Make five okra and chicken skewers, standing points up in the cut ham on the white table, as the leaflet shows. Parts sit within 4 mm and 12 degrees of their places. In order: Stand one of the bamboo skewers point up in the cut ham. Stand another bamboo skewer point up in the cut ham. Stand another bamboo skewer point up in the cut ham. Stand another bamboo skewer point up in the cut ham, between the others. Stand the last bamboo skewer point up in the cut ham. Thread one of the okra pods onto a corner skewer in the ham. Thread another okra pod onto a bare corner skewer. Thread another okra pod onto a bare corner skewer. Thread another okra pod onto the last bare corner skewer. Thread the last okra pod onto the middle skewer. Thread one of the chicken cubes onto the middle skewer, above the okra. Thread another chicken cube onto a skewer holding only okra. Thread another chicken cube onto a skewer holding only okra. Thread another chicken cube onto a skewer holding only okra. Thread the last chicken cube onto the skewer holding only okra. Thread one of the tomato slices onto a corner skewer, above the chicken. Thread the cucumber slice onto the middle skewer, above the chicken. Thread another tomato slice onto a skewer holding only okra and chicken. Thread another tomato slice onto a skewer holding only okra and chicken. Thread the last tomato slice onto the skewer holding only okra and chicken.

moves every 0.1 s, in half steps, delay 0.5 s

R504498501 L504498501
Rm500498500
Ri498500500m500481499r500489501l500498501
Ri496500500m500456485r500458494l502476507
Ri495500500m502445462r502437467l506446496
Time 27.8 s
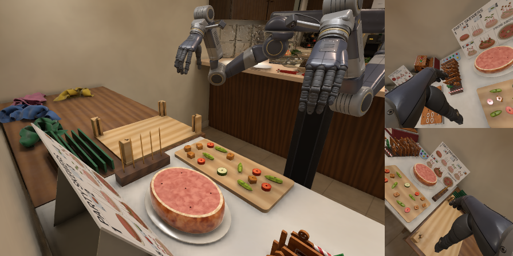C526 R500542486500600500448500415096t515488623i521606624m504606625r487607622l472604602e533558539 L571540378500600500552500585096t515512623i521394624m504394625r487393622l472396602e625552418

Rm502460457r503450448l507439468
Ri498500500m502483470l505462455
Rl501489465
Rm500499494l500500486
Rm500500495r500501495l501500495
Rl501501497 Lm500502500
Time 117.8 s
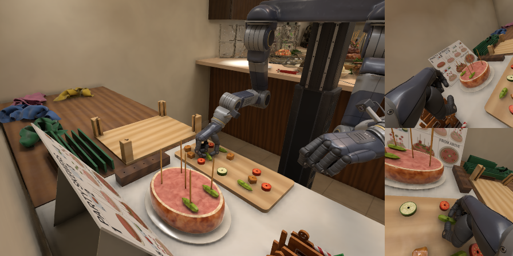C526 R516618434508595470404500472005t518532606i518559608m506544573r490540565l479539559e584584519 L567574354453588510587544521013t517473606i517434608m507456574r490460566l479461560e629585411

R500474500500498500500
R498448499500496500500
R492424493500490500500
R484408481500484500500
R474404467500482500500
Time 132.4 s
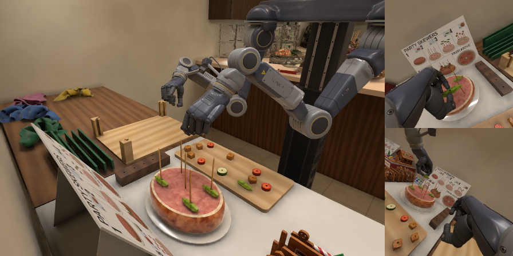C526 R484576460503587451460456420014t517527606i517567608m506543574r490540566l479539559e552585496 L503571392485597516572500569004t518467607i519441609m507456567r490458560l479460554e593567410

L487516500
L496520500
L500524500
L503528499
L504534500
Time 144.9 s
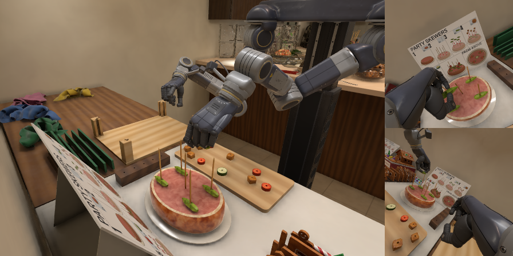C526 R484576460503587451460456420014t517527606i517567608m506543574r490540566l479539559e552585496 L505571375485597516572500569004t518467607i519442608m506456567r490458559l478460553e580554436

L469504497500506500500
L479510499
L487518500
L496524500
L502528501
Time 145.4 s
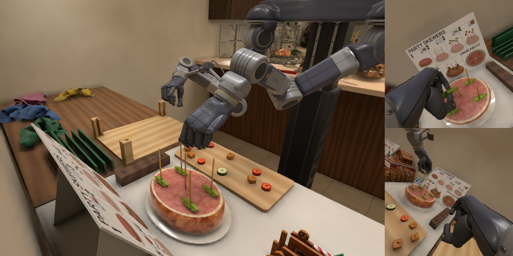C526 R484576460503587451460456420014t517527606i517567608m506543574r490540566l479539559e552585496 L501571376485597517574500567004t518468607i519442608m506456568r490458560l478460554e578551434

L504538501
L502548501
L503562499
L503570499
L504560500
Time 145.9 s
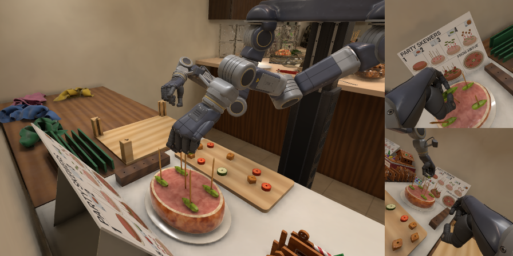C526 R484576460503587451460456420014t517527606i517567608m506543574r490540566l479539559e552585496 L496576375486597517576500565004t518468607i519442608m506456568r490458560l478460555e578552432

L504542500e506510500
L502520501
hold
L504498501
hold
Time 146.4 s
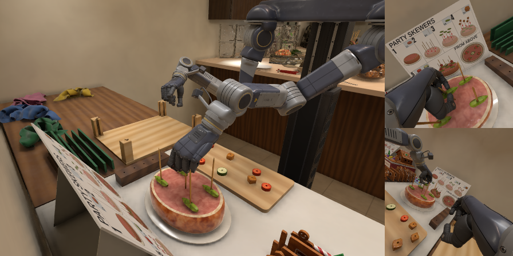C526 R484576460503587451460456420014t517527606i517567608m506543574r490540566l479539559e552585496 L495593375486597517576499565004t518468607i519442608m506456568r490458560l478460555e583558431

Li500502499
Lt500499500i500501500
Lt500501500i500499500
Lt500503501i500498500
Lt500504500i500496500
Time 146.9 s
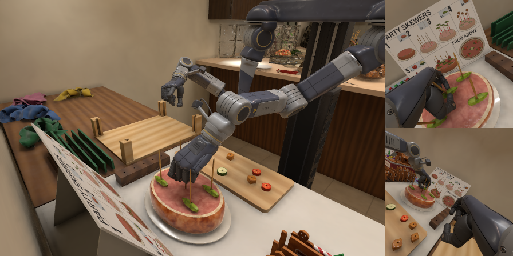C526 R484576460503587451460456420014t517527606i517567608m506543574r490540566l479539559e552585496 L495597375485597517576500565004t518468607i519442608m506456568r490458560l478460555e583559432

Lt499506500i499492500m500500502r500501501l500500501
Lt499503499m500500504r500500502l500500502
Lm500500505r500500503
Lm500500504r500500502l500500502
Lr500500502
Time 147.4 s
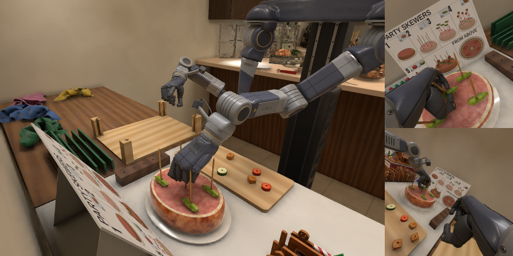C526 R484576460503587451460456420014t517527606i517567608m506543574r490540566l479539559e552585496 L496597375485597517576500565005t518469608i518441608m506456568r490458560l478460555e583559432

Lr500500502l500500502
Lm500500501
Lr500501501
Lr500501501l501501501
L503498499r500501501e506510485
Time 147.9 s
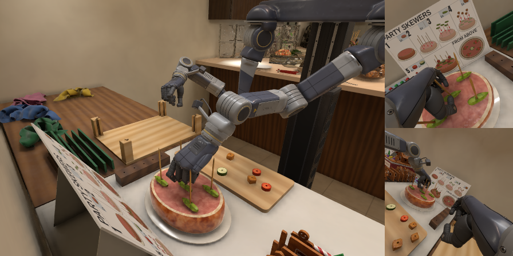C526 R484576460503587451460456420014t517527606i517567608m506543574r490540566l479539559e552585496 L496597375485597517576500565014t517474607i518433608m506457573r490459563l478460557e583559432

Le514520473
Le516522468
Le517520466
Le517518466
Le517514466
Le515512465
Le515512465
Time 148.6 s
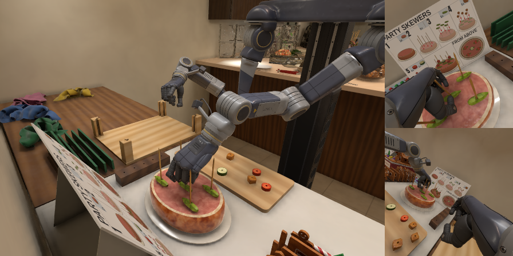C526 R484576460503587451460456420014t517527606i517567608m506543574r490540566l479539559e552585496 L495597375486598517576500565014t517474607i518433608m506457574r490460566l479461559e586562427

Le513510466
hold
hold
hold
Rt500500501i500500502
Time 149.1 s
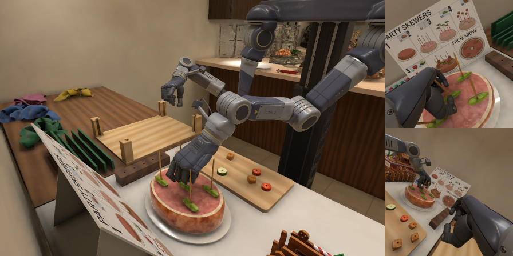C526 R484576460503587451460456420014t517527606i517567608m506543574r490540566l479539559e552585496 L495597375486598517576500565014t517474607i518433608m506457574r490460566l479461559e590566420

Rt501495508i499507510
Rt501483516i497521516
Rt501472516i498529513
Rt500469508i500528504
Rt498479501
Rt497490499i501507499
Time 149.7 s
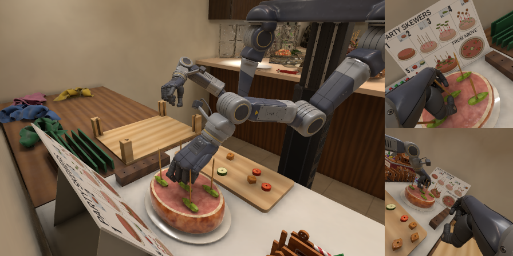C526 R484576460503587451460456420016t517526609i517569612m506543574r490540566l479539559e552585495 L496597375486597517576500565014t517474607i518433608m506457574r490460566l479461559e592567416

Rt497496499
hold
hold
R512504492503506497500t500508501i500493502 L504476501
R520512482509512493500t500511501i500489501 L504448501
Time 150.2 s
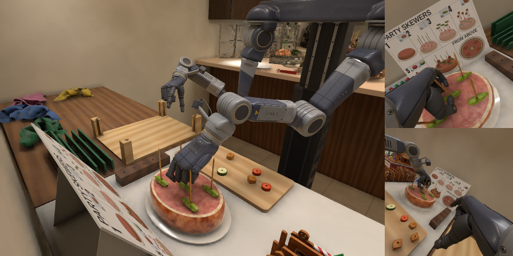C526 R484576460503587451460456420068t517491624i515604624m506544574r490540566l479539559e552585496 L495597375485597517576500565014t517474607i518433608m506457574r490460566l479461559e592567416

R526526478514518490500t500513501i500488501 L507422498497502501500
R526540476518524487500t500512500i500488500 L517412496497506503500
R524548477516526485500t500512500i500488500 L547424488495512509500
R521550478517528483500t500512500i500488500 L579446478491516512500
R520552480515528482500t500512500i500488500 L598466473489518513500
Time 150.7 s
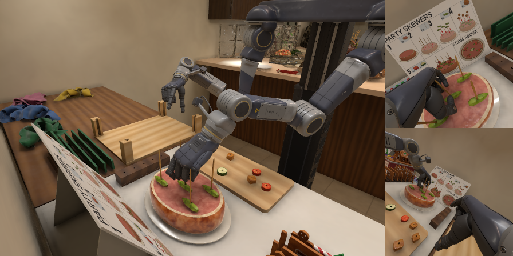C526 R485577459503588453456459420064t515493624i516601625m506544574r490540566l479539559e553586496 L495593375485597517576500565014t517474607i518433608m506457574r490460566l479461559e591567416

R519552484513528482500t500501500i500498500 L605478471491518514500
R516554487513526482500t500504499i500495499m500500498r500500498l500500498 L606488469491518514500
R511550487513524483500t500502500i500496500m501500500r500501500l500500501 L606492469491520514500
R508538490509520486500m500500501r500500501l500500501 L608496470492520514500
R507526494506514489500i499500500m500500501r500500501 L608500470492518516500
